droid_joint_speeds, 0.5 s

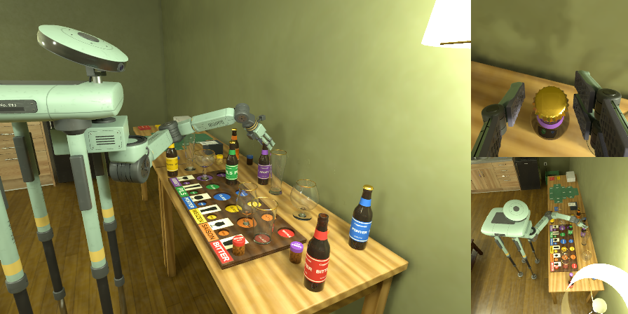R joints -67 96 72 97 118 80 -53, 864 233 219, 65 29 -71, 40 -92 0, 52. Torso joints 596. Base. Camera 310 -991 602, 29 90 -33, 95 -30 2

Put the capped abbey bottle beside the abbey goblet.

[0.00, -0.01, 0.01, 0.01, 0.01, -0.01, -0.01, 0.85, 0.000, 0.000, 0.000, 0.000]
